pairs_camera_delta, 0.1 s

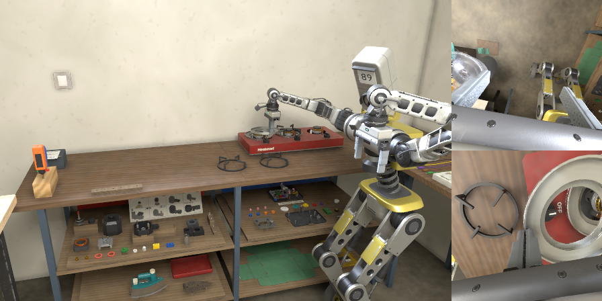R 254 -110 2103, -1 94 35, -29 -34 89, 1. L 450 34 1177, -1 94 35, -25 -34 90, 110. Base. Camera 789, 1 -94 -35

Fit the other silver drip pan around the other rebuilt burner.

R: position x=+42 y=-12 z=+27 rotation rx=+0.2 ry=+8.1 rz=+2.6 grip=-1 | L: position x=+0 y=+0 z=+0
